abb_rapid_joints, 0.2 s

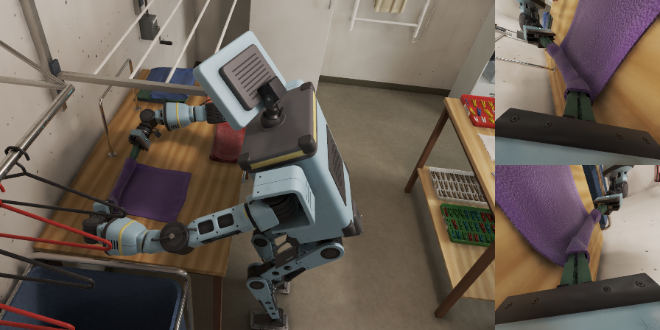R joints 94 20 -59 36 126 -70 -172, 694 -123 833, 13 90 -41, 18 38 91, 4. L joints 93 20 -59 35 124 -69 -173, 694 123 822, 13 -89 -43, -18 41 -90, 3. Torso joints 372. Base. Camera 127 1046 1994, 4 -73 -69, -99 -12 6
T_ROB_R: MoveAbsJ [93.6,20.1,-58.6,35.5,125.8,-69.6,-172.3], vmax, fine, tool0;
T_ROB_R: g_MoveTo 3.8;
T_ROB_L: MoveAbsJ [93.2,19.5,-58.6,34.5,124.4,-69.3,-173.4], vmax, fine, tool0;
T_ROB_L: g_MoveTo 3.0;
Set_torso [372.0];
Set_base [0.0,0.0,0.0];

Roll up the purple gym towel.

T_ROB_R: MoveAbsJ [93.4,20.6,-58.7,36.4,125.6,-69.3,-172.1], vmax, fine, tool0;
T_ROB_R: g_MoveTo 6.8;
T_ROB_L: MoveAbsJ [92.9,20.1,-58.5,35.7,124.4,-68.8,-172.8], vmax, fine, tool0;
T_ROB_L: g_MoveTo 8.0;
